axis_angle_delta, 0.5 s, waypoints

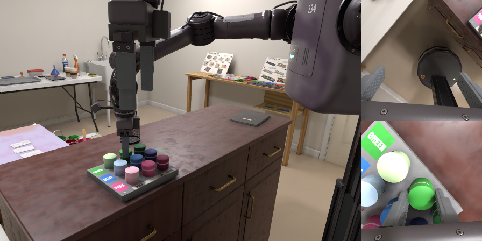R 586 -130 59, 1 0 -100, 25 -97 0, 39. L 448 246 342, 0 0 -100, 0 -100 0, 110. Base. Camera 355 632 429, 7 -95 -32, -100 -8 3

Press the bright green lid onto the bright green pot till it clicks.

right position: 0.0 0.0 0.9; rotation: -0.29 -0.24 0.93 0.4; gripper: 2.9
left position: 0.2 0.0 -0.1
base: -0.1 0.0 0.0
